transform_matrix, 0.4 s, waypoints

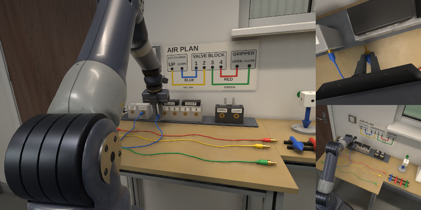R 666 79 52, 24 1 -97, 1 -100 -1, 13. Camera -122 -190 318, 91 31 -25, 31 -95 -6
matrix: 0.971 0.011 0.240 0.666 0.010 -1.000 0.008 0.079 0.240 -0.006 -0.971 0.052; gripper: 0.013

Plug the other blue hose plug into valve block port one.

matrix: 0.971 0.011 0.240 0.669 0.009 -1.000 0.008 0.073 0.240 -0.006 -0.971 0.052; gripper: 0.000
